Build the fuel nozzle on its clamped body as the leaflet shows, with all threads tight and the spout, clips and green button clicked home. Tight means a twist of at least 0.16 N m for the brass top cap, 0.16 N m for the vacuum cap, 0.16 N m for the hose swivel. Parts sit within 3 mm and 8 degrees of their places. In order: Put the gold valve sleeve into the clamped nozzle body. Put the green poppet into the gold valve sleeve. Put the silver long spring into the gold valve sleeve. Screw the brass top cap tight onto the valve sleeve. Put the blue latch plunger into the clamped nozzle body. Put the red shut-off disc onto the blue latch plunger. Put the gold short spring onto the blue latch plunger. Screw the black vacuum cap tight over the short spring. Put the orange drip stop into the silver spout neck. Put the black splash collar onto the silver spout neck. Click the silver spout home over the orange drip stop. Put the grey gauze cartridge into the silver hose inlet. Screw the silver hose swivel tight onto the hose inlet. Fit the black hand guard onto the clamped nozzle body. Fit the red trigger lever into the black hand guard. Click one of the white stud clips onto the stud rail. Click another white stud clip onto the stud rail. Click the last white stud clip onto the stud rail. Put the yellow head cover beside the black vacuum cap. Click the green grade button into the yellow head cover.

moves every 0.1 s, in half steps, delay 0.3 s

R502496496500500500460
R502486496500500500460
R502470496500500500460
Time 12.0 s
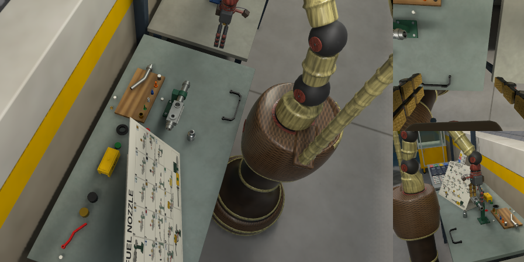C563 R557803530500600500523500597132e598657470

R502468499
R503480498
R502494496500500500460
R500498497500500500460
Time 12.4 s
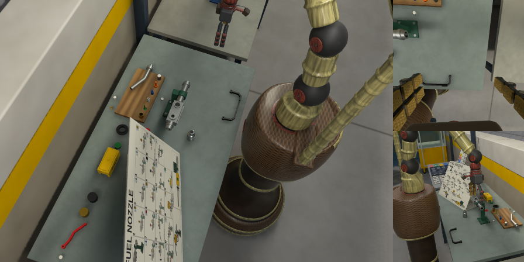C563 R557800530500600500523500597129e598656469

R500498497500500500460
R503498498500500500460
R503496498500500500460
R502496496500500500460
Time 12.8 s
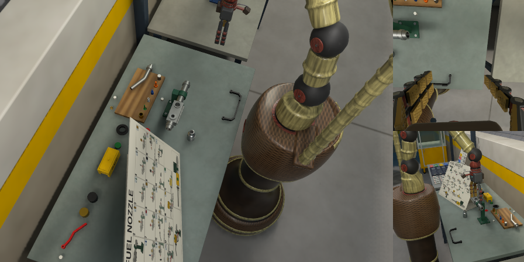C563 R557799530500600500523500597097e599655468

R502496496500500500466
hold
hold
hold
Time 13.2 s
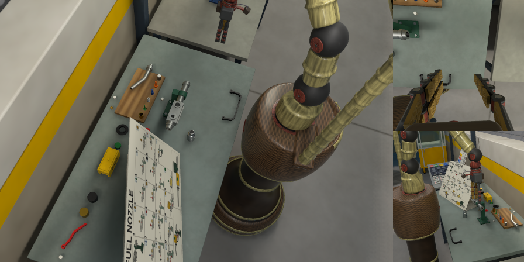C563 R557799530500600500523500597055e599656468

hold
R502494496
hold
R502494496
hold
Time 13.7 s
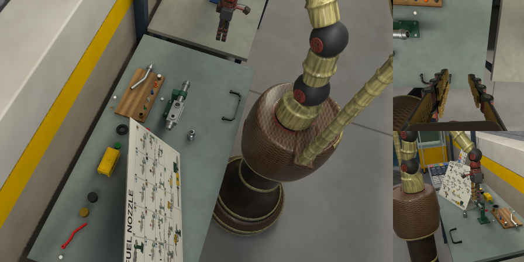C563 R557799530500600500523500597040e599655468

hold
B500502500
B500510500
B500522500
B500535500
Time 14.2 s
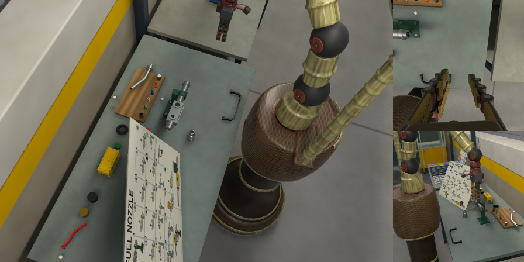C563 R557799530500600500523500597040e599655468

B500545500
B500555500
B500562500
B500566500
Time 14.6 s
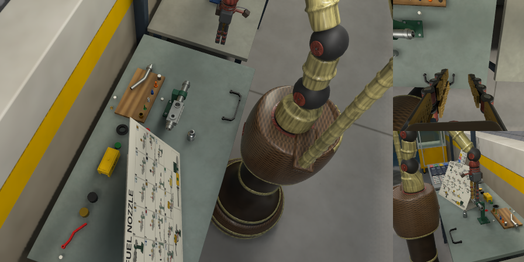C563 R555799521500600499523501597040e596655455

R504498502 B500567500
B499567500
B499563500
B500557500
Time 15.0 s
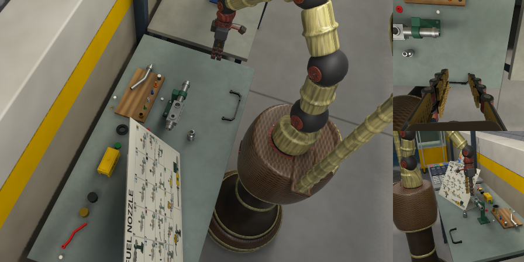C563 R549798495500600500523500597040e590655431

B500549500
B500539500
B500526500
B500513500
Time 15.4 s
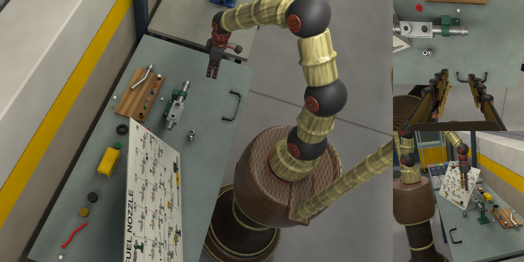C563 R544798471500600500523500597040e585655408

hold
hold
hold
hold
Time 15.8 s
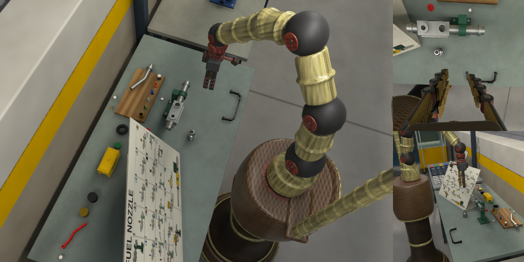C563 R542798462501600500523500597040e583656401

hold
hold
hold
hold
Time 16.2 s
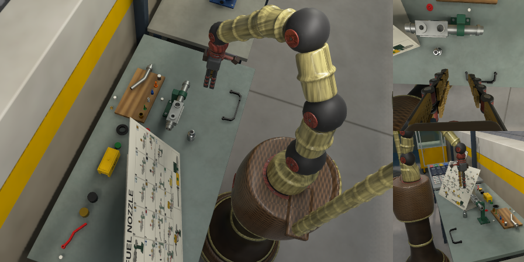C563 R542799463500600499523500597040e584655401

R493496485499494498500
R480492465498486497500
R458486434495474494500
R439480408491462492500
